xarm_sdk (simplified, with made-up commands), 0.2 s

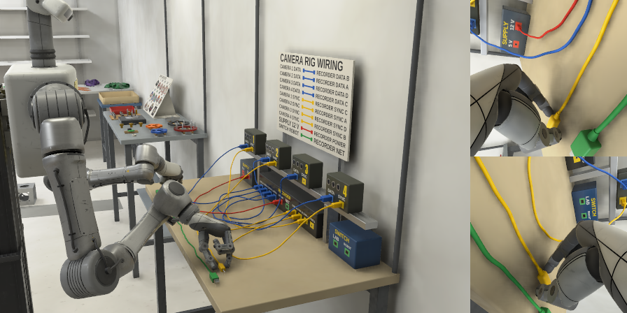R 451 -305 15, -3 -64 -77, 100 -4 0, 10, tips 16 32 134, 17 69 135, 7 47 80, -11 43 71. L 481 387 15, 3 64 -77, -100 5 0, 9, tips 16 -32 134, 17 -69 135, 7 -47 80, -11 -43 71. Base. Camera 57 -1441 652, 35 90 -27, 93 -36 0
right.set_servo_cartesian([451.5, -305.1, 14.9, -179.7, 39.9, 88.1])
right.set_gripper_position(78)
right.move_thumb(15.6, 32.3, 134.1)
right.move_index(16.7, 68.7, 135.4)
right.move_middle(7.0, 47.3, 80.1)
right.move_ring(-10.8, 43.3, 71.2)
left.set_servo_cartesian([481.0, 387.4, 15.2, 179.8, 39.9, -92.7])
left.set_gripper_position(77)
left.move_thumb(15.5, -32.3, 134.4)
left.move_index(16.7, -68.8, 135.5)
left.move_middle(6.9, -47.0, 80.3)
left.move_ring(-10.6, -43.4, 71.2)
base.move(0.0, 0.0, 0.0)

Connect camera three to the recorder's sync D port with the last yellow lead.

right.set_servo_cartesian([451.7, -305.3, 15.1, -179.7, 39.9, 88.1])
right.set_gripper_position(21)
right.move_thumb(16.6, 37.3, 134.1)
right.move_index(16.7, 64.0, 135.4)
right.move_middle(6.9, 47.2, 80.1)
right.move_ring(-10.9, 43.7, 70.5)
left.set_servo_cartesian([481.0, 387.5, 15.3, 179.8, 39.9, -92.7])
left.set_gripper_position(16)
left.move_thumb(16.5, -36.7, 134.4)
left.move_index(16.7, -63.6, 135.5)
left.move_middle(6.9, -46.9, 79.9)
left.move_ring(-10.6, -43.3, 71.1)
base.move(-0.2, -0.1, 0.0)
